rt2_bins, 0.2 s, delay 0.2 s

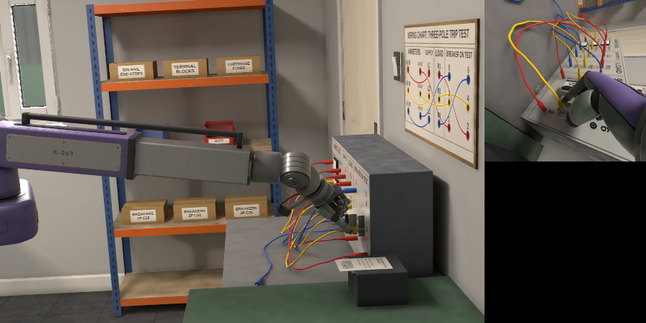R 857 -229 931, 59 -31 -74, 38 92 -8, 0, tips 15 37 122, 16 59 122, 7 33 70, -8 29 64, -17 31 56. Base. Camera 111 -1605 1391, 33 93 -18, 94 -34 -5

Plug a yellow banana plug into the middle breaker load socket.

0 131 127 128 128 128 128 255 128 128 128 128 128 128 128 128 128 128 128 128 128 128 128 128 128 128
